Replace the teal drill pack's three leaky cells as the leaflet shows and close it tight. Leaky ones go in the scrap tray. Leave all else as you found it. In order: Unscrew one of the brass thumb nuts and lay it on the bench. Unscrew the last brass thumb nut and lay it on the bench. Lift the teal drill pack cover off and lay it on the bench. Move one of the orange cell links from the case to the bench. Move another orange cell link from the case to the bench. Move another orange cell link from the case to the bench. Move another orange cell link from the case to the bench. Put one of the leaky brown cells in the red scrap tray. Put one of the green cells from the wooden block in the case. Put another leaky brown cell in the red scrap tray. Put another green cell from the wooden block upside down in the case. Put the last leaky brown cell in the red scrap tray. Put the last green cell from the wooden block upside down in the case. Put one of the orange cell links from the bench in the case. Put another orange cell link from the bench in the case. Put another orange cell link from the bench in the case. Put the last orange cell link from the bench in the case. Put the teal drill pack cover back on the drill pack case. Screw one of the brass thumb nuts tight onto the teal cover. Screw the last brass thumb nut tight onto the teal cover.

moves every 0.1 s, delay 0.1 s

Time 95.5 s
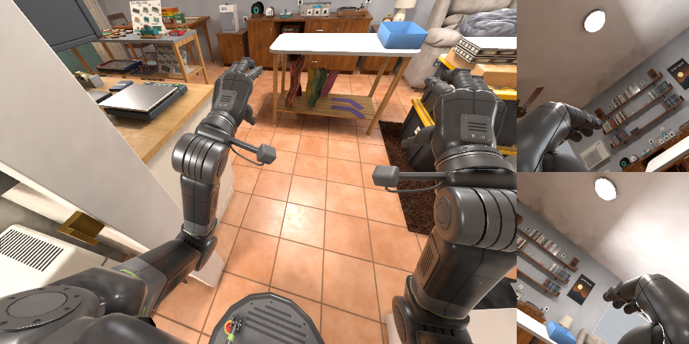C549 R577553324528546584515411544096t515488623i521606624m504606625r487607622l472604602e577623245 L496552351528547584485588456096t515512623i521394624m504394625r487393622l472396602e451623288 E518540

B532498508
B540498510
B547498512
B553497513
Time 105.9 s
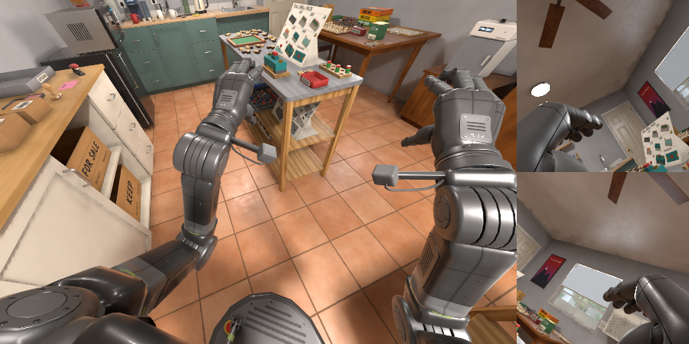C549 R577553325528546584515411544096t515488623i521606624m504606625r487607622l472604602e577623246 L496552351528547584485588456096t515512623i521394624m504394625r487393622l472396602e450623289 E518540

B542529492
B547533491
B553536491
B556539490
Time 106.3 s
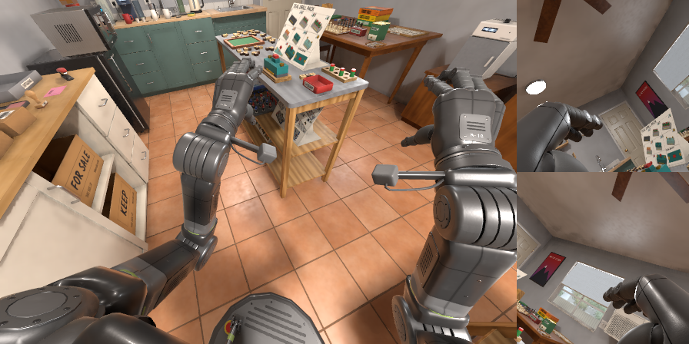C549 R577553324528547584515412544096t515488623i521606624m504606625r487607622l472604602e576623248 L496552351528547584485588456096t515512623i521394624m504394625r487393622l472396602e450623291 E518540

B559541490
B560542489
B562542489
B561541489
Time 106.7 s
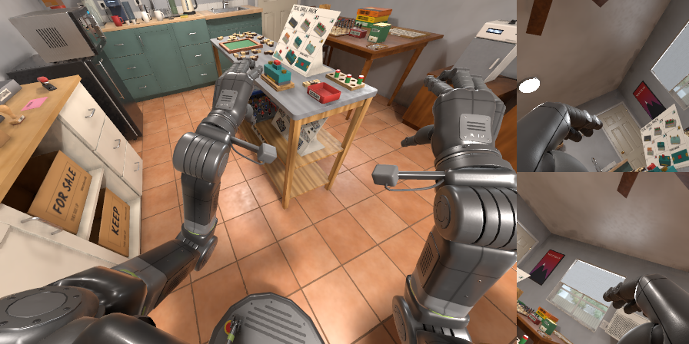C549 R577553324528547584515412544096t515488623i521606624m504606625r487607622l472604602e576623248 L496553351528547584485588455096t515512623i521394624m504394625r487393622l472396602e450623291 E518540

B559541490
B557540490
B553537491
B549534491
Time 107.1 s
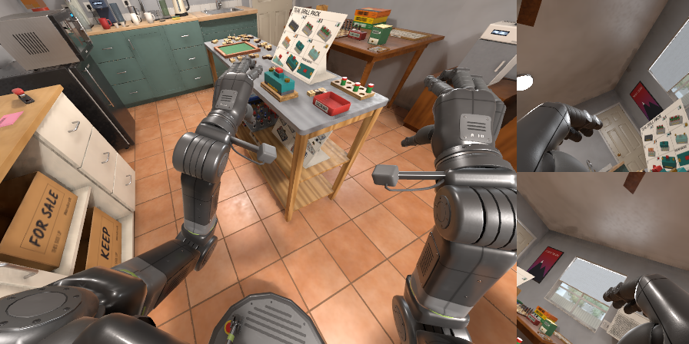C549 R577553324528547584515412544096t515488623i521606624m504606625r487607622l472604602e576623247 L496553351528547584485588455096t515512623i521394624m504394625r487393622l472396602e450623290 E518540

B543530492
B537526493
B531521495
B524516496
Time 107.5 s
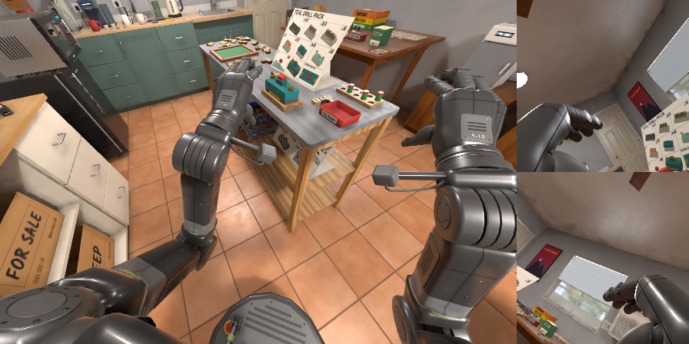C550 R577553324528547584515412544096t515488623i521606624m504606625r487607622l472604602e577623245 L496553350528547583485588455096t515512623i521394624m504394625r487393622l472396602e451623288 E518540

B516511497
B508506499
B504504499
B505508496
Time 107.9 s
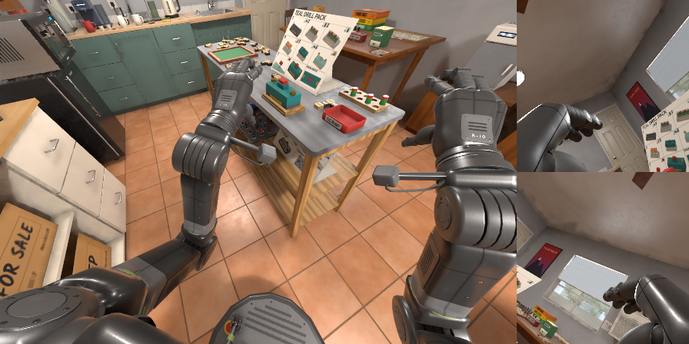C550 R577553324528547584515412544096t515488623i521606624m504606625r487607622l472604602e577623244 L496553350528547583485588455096t515512623i521394624m504394625r487393622l472396602e451623286 E518540

B511515491
B517523487
B523531484
B527538481
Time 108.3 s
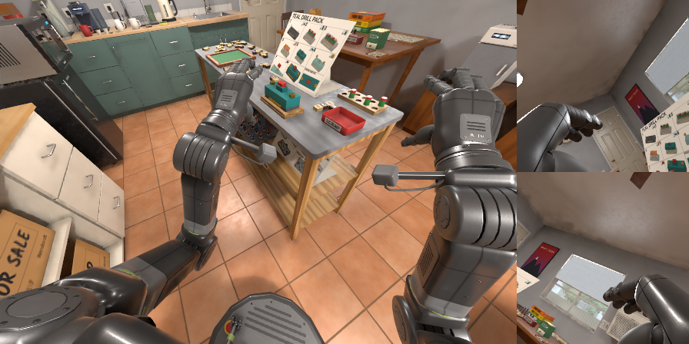C549 R577553325528547584515412544096t515488623i521606624m504606625r487607622l472604602e575623247 L496552351528547584485588456096t515512623i521394624m504394625r487393622l472396602e449623290 E518540

B532543478
B536548474
B540552472
B542556470
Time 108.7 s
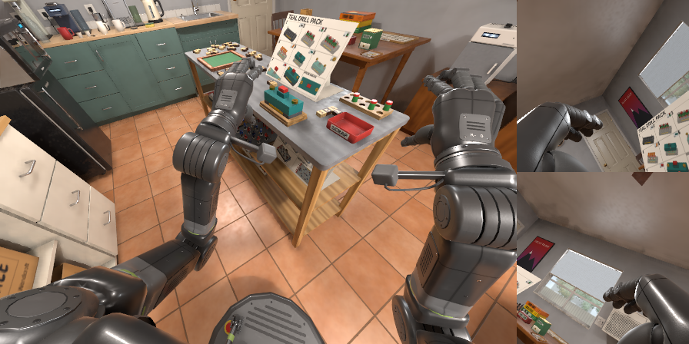C549 R577553324528547584515412544096t515488623i521606624m504606625r487607622l472604602e577623245 L496552351528547584485588456096t515512623i521394624m504394625r487393622l472396602e451623288 E518540

B543558470
B545560468
B546560468
B545558469
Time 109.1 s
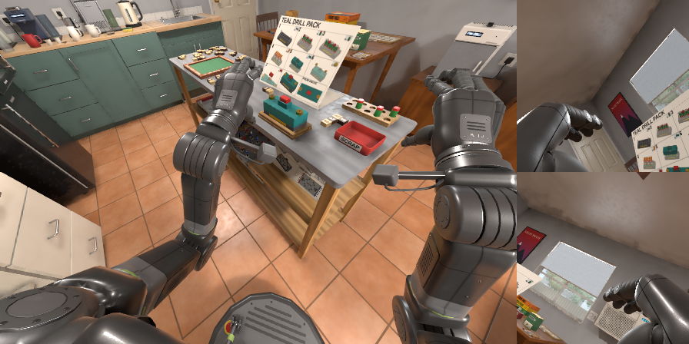C549 R577553324528547584515412544096t515488623i521606624m504606625r487607622l472604602e577623245 L496552351528547584485588455096t515512623i521394624m504394625r487393622l472396602e451623288 E518540

B543556470
B541554471
B537550473
B534546476
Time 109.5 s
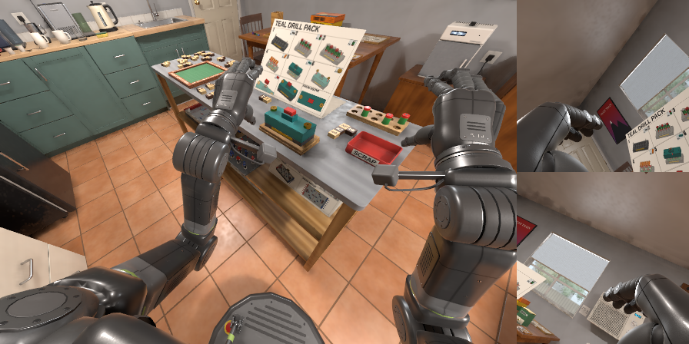C549 R577553324528547584515412544096t515488623i521606624m504606625r487607622l472604602e577623244 L496553351528547583485588455096t515512623i521394624m504394625r487393622l472396602e451623287 E518540

B530540479
B525533482
B520527485
B514520489
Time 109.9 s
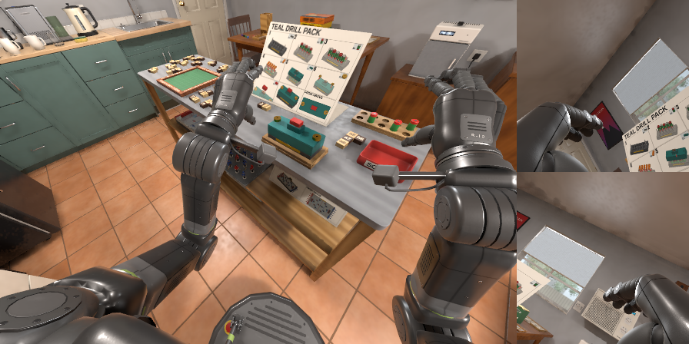C550 R577553324528547584515412544096t515488623i521606624m504606625r487607622l472604602e577623245 L496553351528547583485588455096t515512623i521394624m504394625r487393622l472396602e451623288 E518540

B508512494
B503505497
B501506496
B501514490
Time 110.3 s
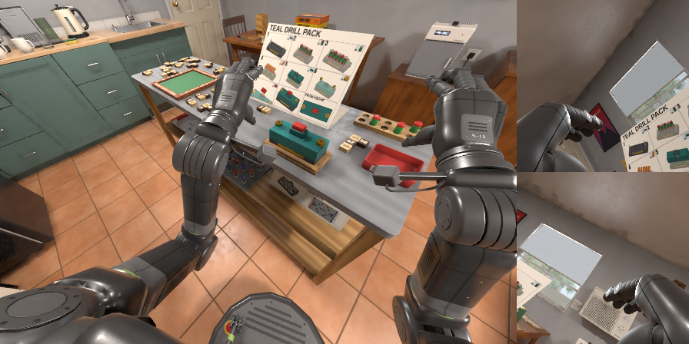C549 R577553324528547584515412544096t515488623i521606624m504606625r487607622l472604602e578623244 L496553350528547584485588455096t515512623i521394624m504394625r487393622l472396602e451623287 E518540

B503524482
B505533475
B507541469
B508549463
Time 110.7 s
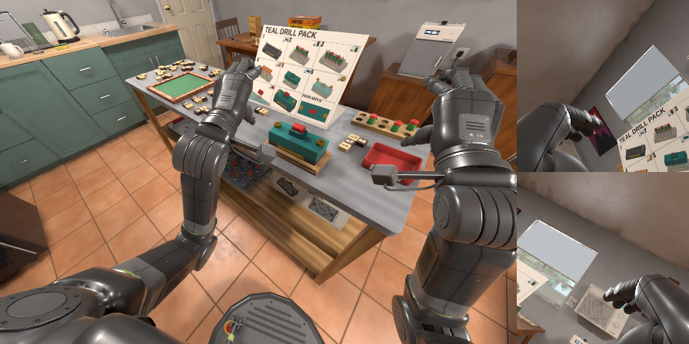C549 R577553325528547584515412544096t515488623i521606624m504606625r487607622l472604602e576623245 L496552351528547584485588455096t515512623i521394624m504394625r487393622l472396602e450623288 E518540

B509556458
B510562453
B511566450
B512570447
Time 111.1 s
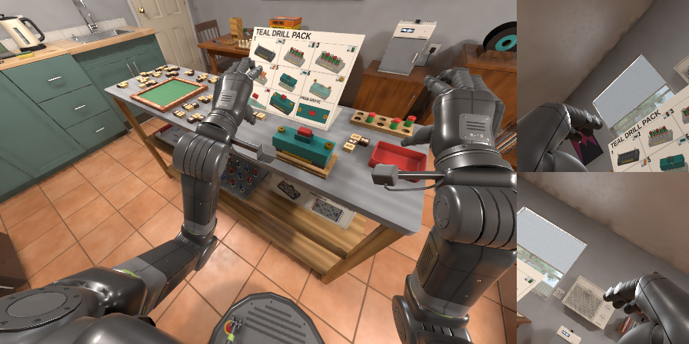C549 R577553324528547584515412544096t515488623i521606624m504606625r487607622l472604602e577623245 L496553351528547584485588455096t515512623i521394624m504394625r487393622l472396602e450623288 E518540

B512572446
B513574444
B513573444
B513572445
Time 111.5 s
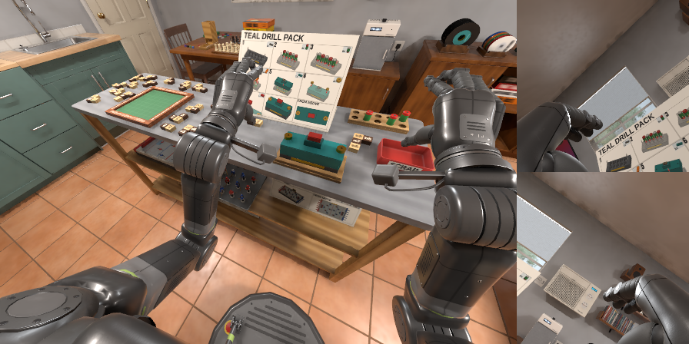C549 R577553324528547584515412544096t515488623i521606624m504606625r487607622l472604602e574623245 L496552351528547584485588456096t515512623i521394624m504394625r487393622l472396602e449623290 E518540

B512569448
B511566449
B510560454
B509555458
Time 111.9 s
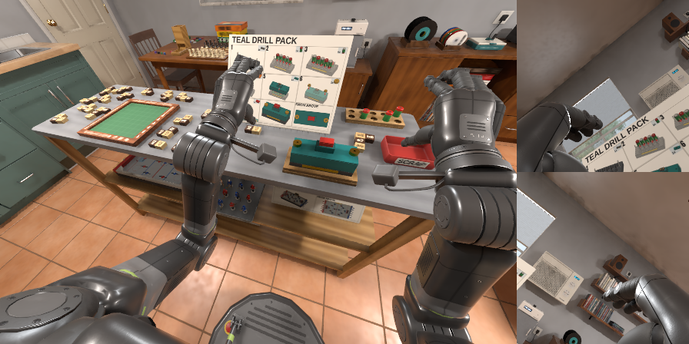C549 R577553324528547584515412544096t515488623i521606624m504606625r487607622l472604602e578623245 L496553351528547584485588455096t515512623i521394624m504394625r487393622l472396602e451623287 E518540

B508549463
B506541469
B505533475
B503524482
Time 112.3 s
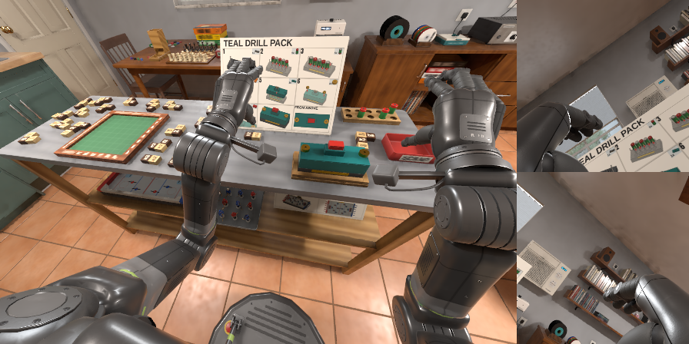C549 R577553324528547584515412544096t515488623i521606624m504606625r487607622l472604602e578623244 L496553351528547583485588455096t515512623i521394624m504394625r487393622l472396602e452623287 E518540

B502514489
hold
hold
hold
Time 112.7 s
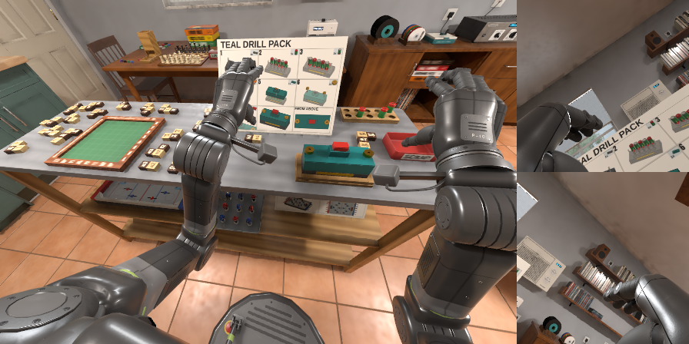C549 R577553324528547584515412544096t515488623i521606624m504606625r487607622l472604602e578623244 L497553351528547584485588455096t515512623i521394624m504394625r487393622l472396602e452623287 E518540

hold
hold
hold
hold
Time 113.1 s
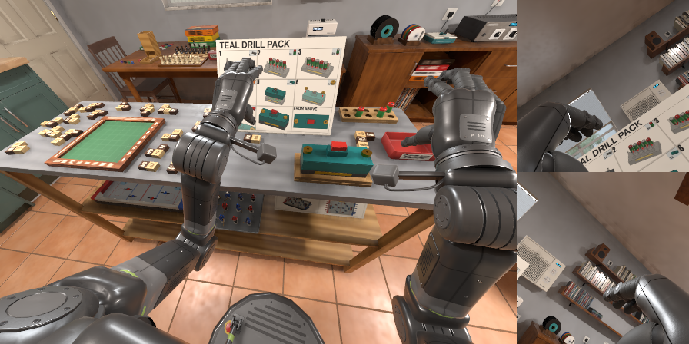C549 R577553324528547584515412544096t515488623i521606624m504606625r487607622l472604602e577623245 L496553351528547584485588455096t515512623i521394624m504394625r487393622l472396602e451623287 E518540

hold
R500497499 L500497499
R499490498e487495501 L499490498e509494494
R499482497501500500500e478488499 L499481497501500500500e514487488
R499477497e473483496 L499477497e515481483
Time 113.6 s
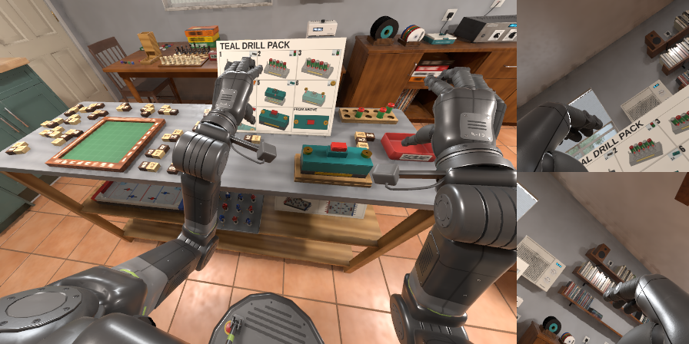C549 R577552325528547584515412544096t515488623i521606624m504606625r487607622l472604602e576624246 L496552351528547584485588455096t515512623i521394624m504394625r487393622l472396602e452624288 E518540

R500483498e477485494 L499483498500500500500e512484483
R500492501499500500500e481492497 L500493501e510491487
R500500502e488498499 L501500502
hold
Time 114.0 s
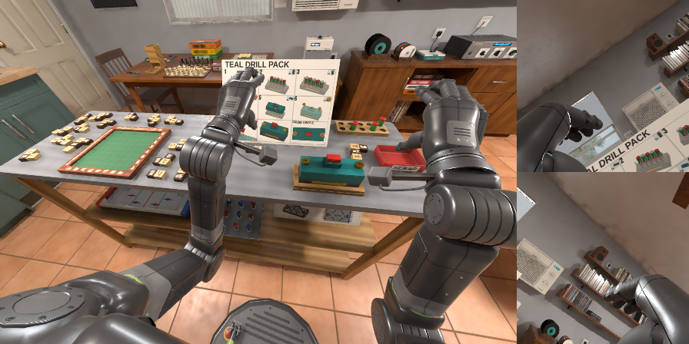C547 R579555329528547584515412544096t515488623i521606624m504606625r487607622l472604602e568626249 L498555356528547584485588456096t515512623i521394624m504394625r487393622l472396602e459626286 E518540

hold
hold
hold
hold
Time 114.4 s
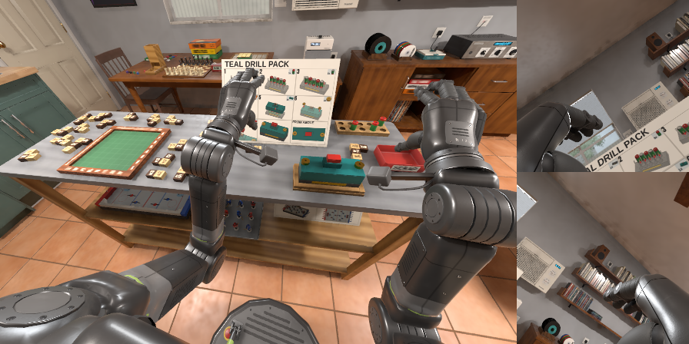C547 R579555329528547584515412544096t515488623i521606624m504606625r487607622l472604602e567626249 L498555356528547584485588456096t515512623i521394624m504394625r487393622l472396602e459626286 E518540

Ri501500500r500494501l500499501
Ri502500500m501500500r500467498l502482507
Rm502500500r502439474l505451500
Ri502500500r502445453l507438474
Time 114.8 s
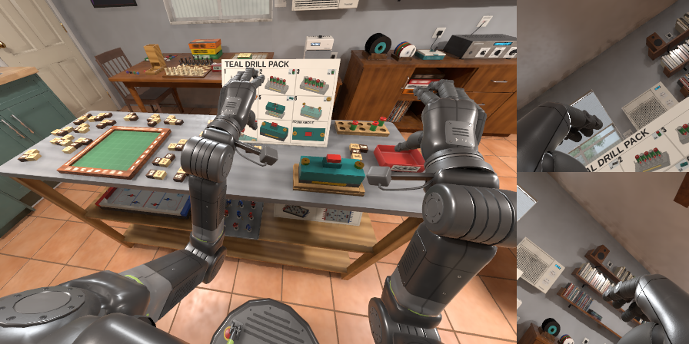C547 R579555329528547584515412544096t515488623i523605624m505606625r486569617l473582609e567626249 L498554356528547584485588456096t515512623i521394624m504394625r487393622l472396602e459626286 E518540

Rr505470452l505457454
Rr502495473l503486462
Rr500499491l501500481
Rr500500495l501501493
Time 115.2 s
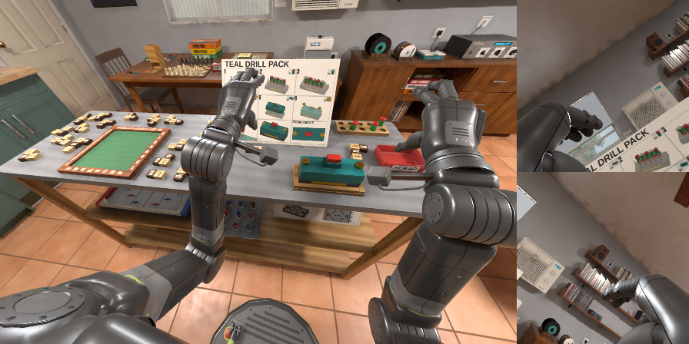C547 R579555329528547584515412544096t515488623i524605624m506606625r491540570l478539565e567626249 L498554356528547584485588456096t515512623i521394624m504394625r487393622l472396602e459626286 E518540

Re509499498
Re529495495
Re547490492
Re555485490
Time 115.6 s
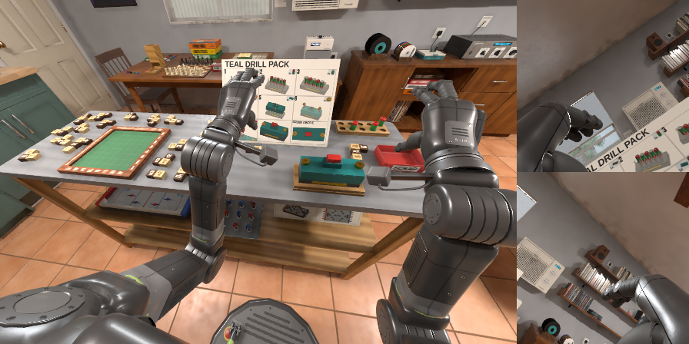C547 R579555329528547584515412544096t515488623i524605624m506606625r490540567l479539560e571625248 L498554356528547584485588456096t515512623i521394624m504394625r487393622l472396602e459626286 E518540

Re555480490
Re553476490
Re551472490
Re548468491
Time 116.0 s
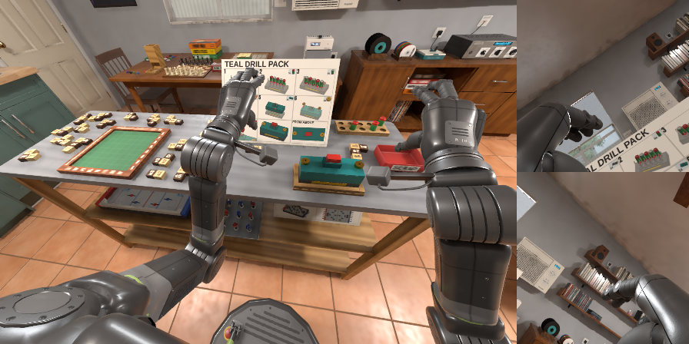C547 R579555329528547584515412544096t515488623i524605624m506606625r490540567l479539560e591618244 L498554356528547584485588456096t515512623i521394624m504394625r487393622l472396602e459626286 E518540

Re544465491
Re541463492
Re537461492
Re534460493
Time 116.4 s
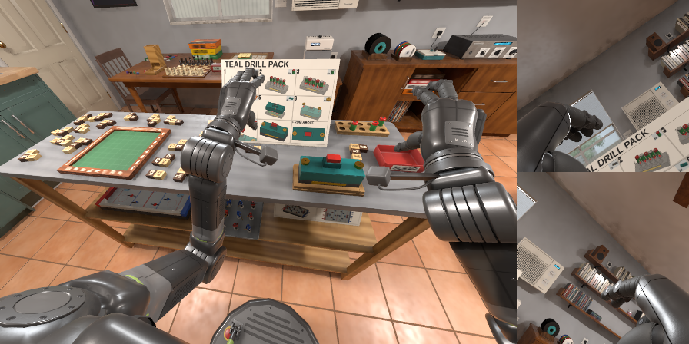C547 R579555329529547584515412544096t515488623i524605624m506606625r490540567l479539560e608606241 L498554356528547584485588456096t515512623i521394624m504394625r487393622l472396602e459626286 E518540

Re530459494
Re526459495
Re522459495
Re519460495
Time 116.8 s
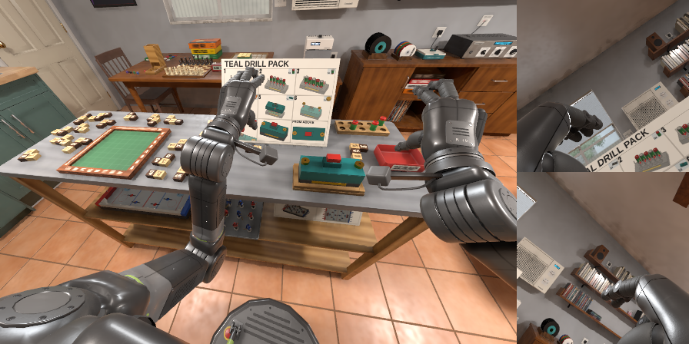C547 R579555329528547584515412544096t515488623i524605624m506606625r490540567l479539560e619591238 L498554356528547584485588456096t515512623i521394624m504394625r487393622l472396602e459626286 E518540

Re516461496
Re513462497
Re510462497
Re508463497
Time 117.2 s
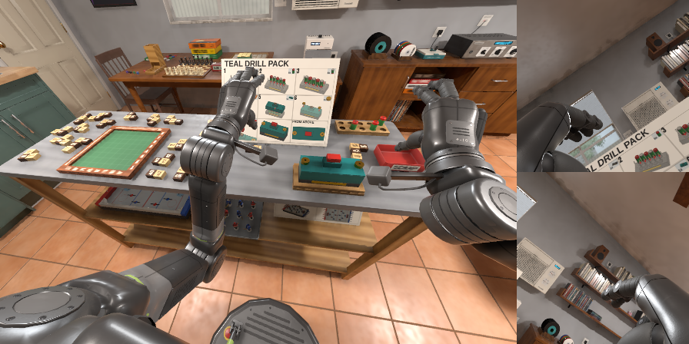C547 R578555329528547584515412544096t515488623i524605624m506606625r490540567l479539560e626576237 L498554356528547584485588456096t515512623i521394624m504394625r487393622l472396602e459626286 E518540

Re506464498
Re505465498
Re504465498
Re501465499
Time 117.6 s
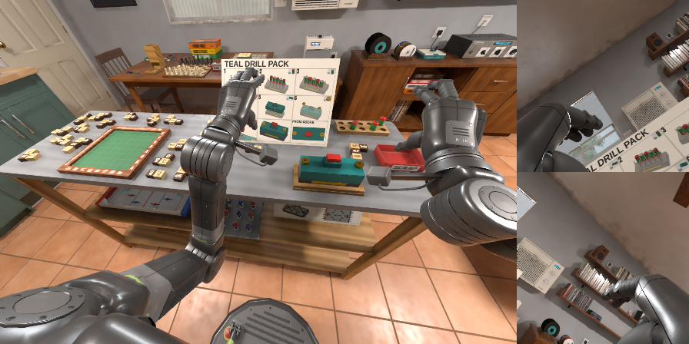C547 R578555329528547584515412544096t515488623i524605624m506606625r490540567l479539560e628563236 L498554356528547584485588456096t515512623i521394624m504394625r487393622l472396602e459626286 E518540

Re501466498
R499499499500501500500t500503501i500494501m500497500e498468501 L498499498499500500500
R497501497499504503500t500508501i500489501m500492500e495478509 L494499495496500501500e492495508
R495504496497509506500t500512501i500486501m500488500 L488500492492500502500e482489518
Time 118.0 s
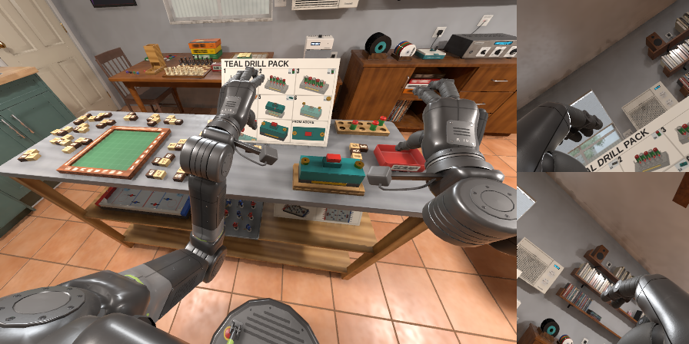C547 R579555329529547583517412544095t515491624i524599625m506603625r490540567l479539560e628548236 L497554355528549583484587454096t515512623i521394624m504394625r487393622l472396602e458625287 E518540

R493508495496515510500t500512500i500488500m500488500 L481501488486500504500e472480532
R492510495495519513500t500511500i500489500m500488500 L477503486481500506500e470472540
R493510496495519513500t500512500i500489500m500488500 L479503487481500506500e474469538
R495508496495516512500t500514500i500489500m500488500e480496532 L483503489483500506500e485473529
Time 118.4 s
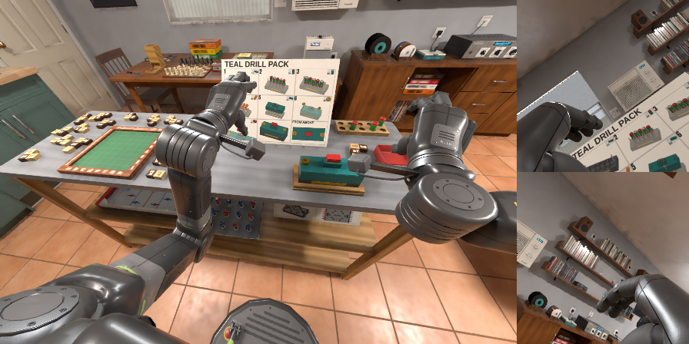C547 R577559327537555575536417543068t515504624i524585626m506589625r490540567l479539560e624548246 L491556351525564573480577440096t515512623i521394624m504394625r487393622l472396602e450620296 E518540

R496506497496514510500t500512500i500488500m500488500e480482525 L486503490485500505500e496478522
R495505497496513510500t500511500i500495500m500489500e474452520 L488502490486500505500
R496505497497513509500t500502500i500496500m500495500e469435514 L489502491487500504500
R499502497497512507500t500502500m500496500e473442507 L489502493488500504500
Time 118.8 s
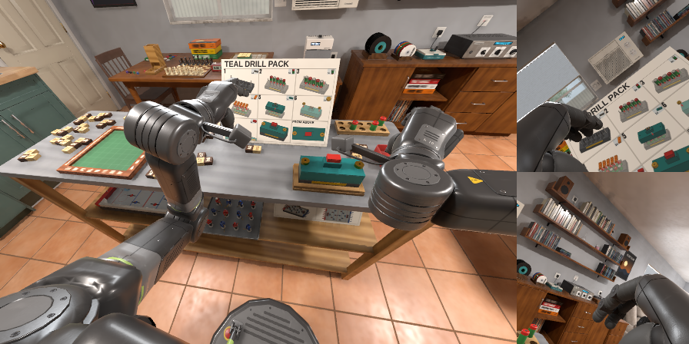C547 R576562326541564565555426539040t515519624i524574626m506574625r490540567l479539560e616541256 L486558347520578559475563426096t515512623i521394624m504394625r487393622l472396602e447610305 E518540

R500502497497511506500t500501500i500497500e477463506 L493499494491501503500e476477516
R499503498497509506500t501514497i499492498m500493498r500500498l500500498e482477506 L494500495491501503500e436463520
R499503499498509506500t500502500i500500499m501500500r500500499l500499500e483481506 L492502495491500504500e426458517
R498502499498509506500i500502500l500499500e485484505 L489504495489499503500e445464509
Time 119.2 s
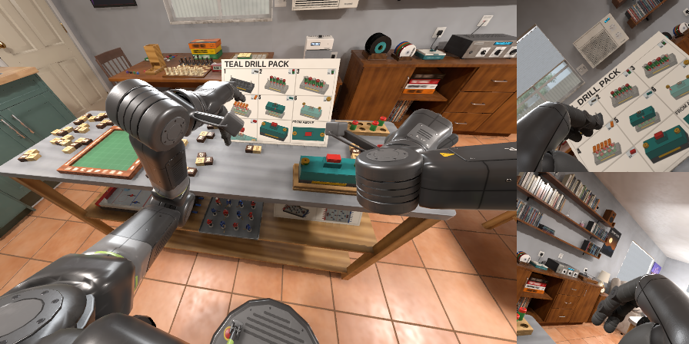C547 R576564325544570557566432532027t516527623i523568624m506569624r490540565l479539559e605522259 L483559345516586548472550418096t515512623i521394624m504394625r487393622l472396602e431597313 E518540

R498502498497509507500t499495501m500503501l500500501e486488505 L492503494490500503500e466472505
R499504498497511508500e485488506 L492502493488500503500e465467503
R499508498495518513500e479487509 L486505490482500506500e453454501
R498510497494525518500e475487512 L478507486475500508500e448446497
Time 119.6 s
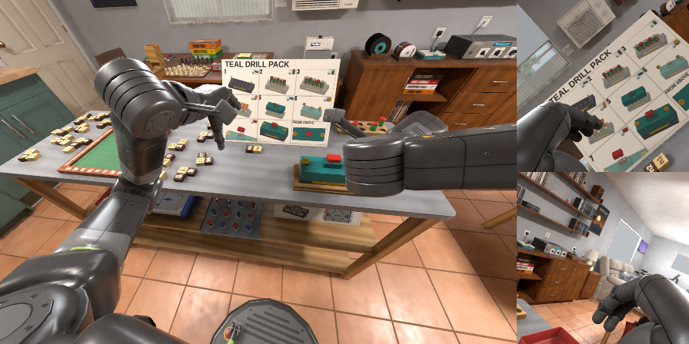C547 R576566324544575549575439525035t515522624i524572625m506572625r490540566l479539560e602519261 L480561342512593536470538412096t515512623i521394624m504394625r487393622l472396602e421589314 E518540

R496511497492530522500e476489511 L474507484474500508500e455452492
R497512496492531523500e477489509 L476505484477500506500e467465490
R499514496491531523500e477487506 L482503487484500504500e477477490
R500514495492531522500e479487504 L488502490490500503500e485486493
